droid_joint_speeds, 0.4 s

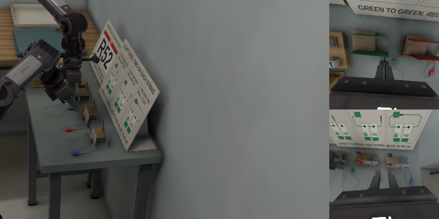R joints 44 51 -60 119 -62 -51 119, 496 -140 115, 57 10 -82, 18 -98 0, 21. L joints 85 15 -110 75 -69 1 151, 518 64 40, 0 0 -100, 1 -100 0, 3. Torso joints 720. Base. Camera 200 -1716 1050, 32 81 -50, 95 -30 12

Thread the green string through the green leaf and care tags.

[0.00, 0.00, 0.00, 0.00, 0.00, 0.00, 0.00, 0.81, 0.00, -0.01, 0.00, -0.03, 0.00, 0.01, -0.02, 0.95, 0.000, 0.000, 0.000, 0.000]
